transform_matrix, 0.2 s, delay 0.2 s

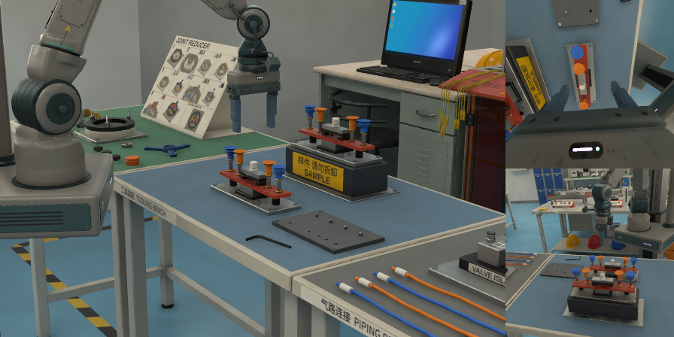R 497 70 189, 0 -1 -100, -87 -49 0, 80. Base. Camera 357 -1750 591, 7 96 -27, 100 -8 0
matrix: 0.487 -0.873 0.003 0.497 -0.873 -0.487 -0.009 0.070 0.009 0.001 -1.000 0.189; gripper: 0.080
base: 0.000 0.000 0.000

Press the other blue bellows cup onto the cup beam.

matrix: 0.487 -0.873 -0.001 0.494 -0.873 -0.487 -0.008 0.072 0.007 0.005 -1.000 0.191
